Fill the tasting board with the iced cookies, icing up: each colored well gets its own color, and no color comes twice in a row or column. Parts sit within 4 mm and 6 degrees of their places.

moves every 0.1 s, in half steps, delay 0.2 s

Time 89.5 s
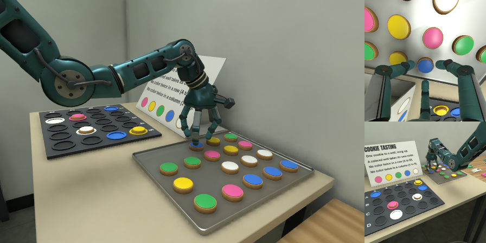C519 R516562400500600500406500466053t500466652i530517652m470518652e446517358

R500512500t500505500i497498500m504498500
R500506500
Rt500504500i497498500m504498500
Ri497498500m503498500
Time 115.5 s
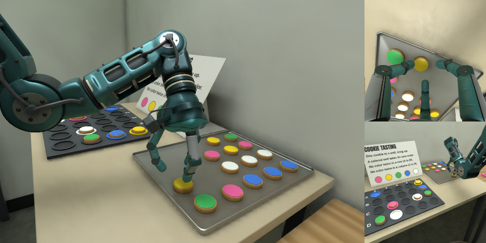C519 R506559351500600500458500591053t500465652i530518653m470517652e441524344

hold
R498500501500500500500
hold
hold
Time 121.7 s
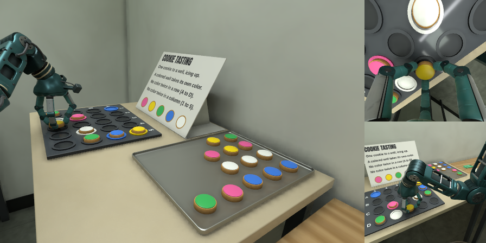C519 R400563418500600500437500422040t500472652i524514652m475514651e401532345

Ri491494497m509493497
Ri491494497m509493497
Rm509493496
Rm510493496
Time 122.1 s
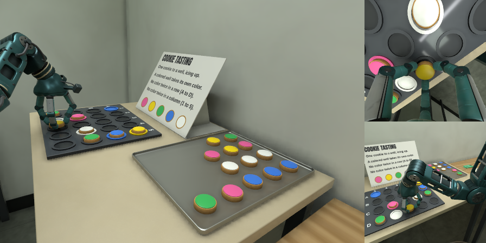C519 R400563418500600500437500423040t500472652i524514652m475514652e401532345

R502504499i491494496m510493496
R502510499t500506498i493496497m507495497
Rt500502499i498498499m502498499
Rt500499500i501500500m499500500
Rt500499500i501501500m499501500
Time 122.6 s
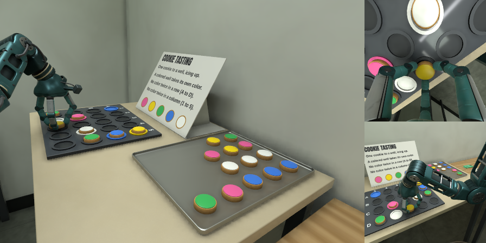C519 R400564418500600500437500423040t500472652i524514652m475514652e401532345

Rt500498500i502501500m499501500
Rt500498500i503502501m498501500
Rt500498500
Ri503502501
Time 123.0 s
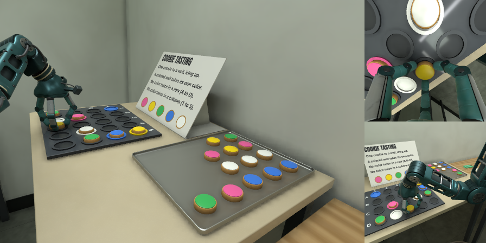C519 R400564418500600500437500423044t500469652i525515652m473515652e401532345

Rt500498500i504503501m499501500
R500496500t500498500i503502500
R500492500t500498500m499501500
R500484500
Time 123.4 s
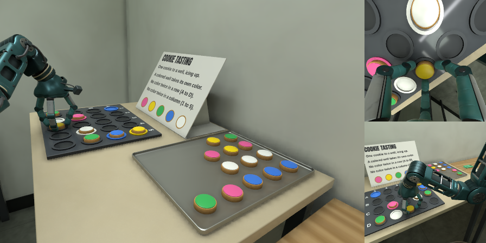C519 R400564418500600500437500423049t500467652i529516653m471516652e401532345

R504476499
R521470494500504500500
R542468488500508500500m499500500
R573472480499512498500
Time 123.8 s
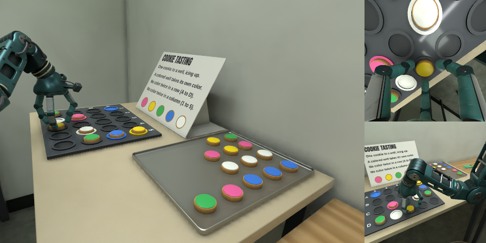C519 R401560418500600501437500423052t500465652i530517653m471517652e401532346

R596478474499516498500
R611486471500518500500
R614490471500520500500
R614494471499520498500
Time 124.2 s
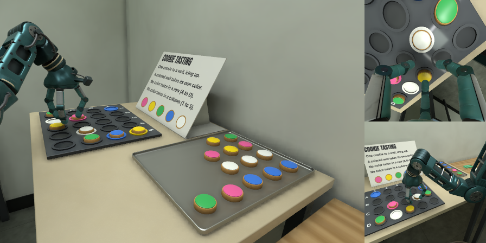C519 R417555414500600500430500429053t500465652i530517653m470517652e405532345

R614494471499520498500
R615496470499520498500
R615498470499520498500
R614500471499520498500
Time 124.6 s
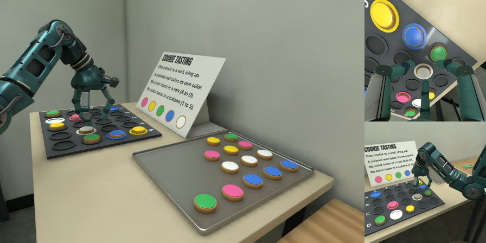C519 R440554408499600500420500440053t500465652i530517653m470517652e410532345

R614500471500520497500
R614502471500520497500
R614504471502520499500
R615504470500520500500
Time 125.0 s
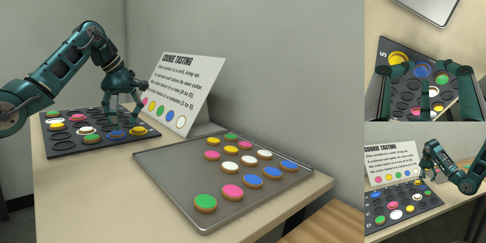C519 R464554402500600500412500452053t500465652i530517653m470517652e418531348

R615504470499520498500
R615504473500520497500
R614506471500520497500
R614508471499520498500
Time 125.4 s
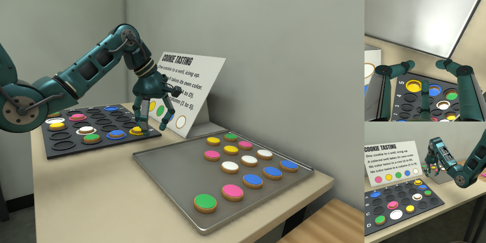C519 R485554397499600500407499463053t500465652i530517653m470517652e427528350

R611510471499520498500
R602512475500518497500
R589512478500516497500
R571512484500512497500
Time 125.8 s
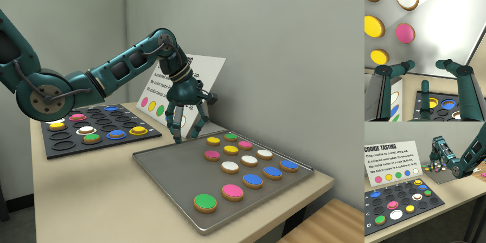C519 R511556390499600500402499478053t500465652i530517653m470517652e443521353

R556512488500510497500
R537512492
R519510495499504498500
R509506498
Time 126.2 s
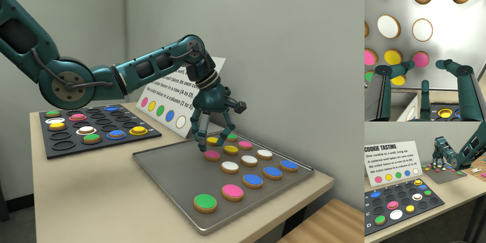C519 R525559386500600500401500486053t500465652i530517653m470517652e451516354

hold
hold
hold
hold
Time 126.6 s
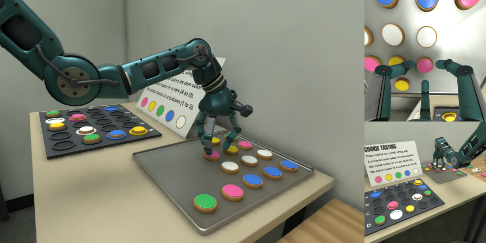C519 R527560386500600499401500488053t500465652i530517653m470517652e452515354

R498516501
R498532501
R498534501503500500500
R501524502t500502500i497498500m502499500
R502512499t500505500i495497499m504498500
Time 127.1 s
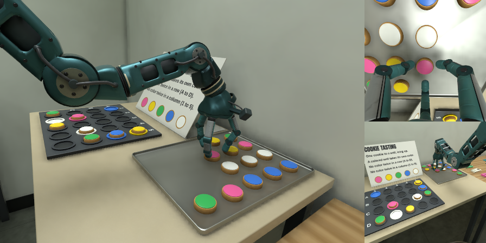C519 R526564386500600499401500487053t500465652i530517653m470517652e451516354

R502506499
Rt500504500i497498500m504498500
Rt500501500i498499500m501499500
Rt500504498i494497498m505497498
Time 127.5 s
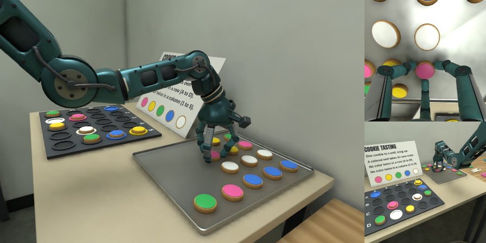C519 R527567386500600501401500488045t500469652i526515652m473516652e451516353

R498498501t500507497i490494496m509495496
R498488501t500508497i489494496m510494496
R500478500t500507498m509495497
R500468500
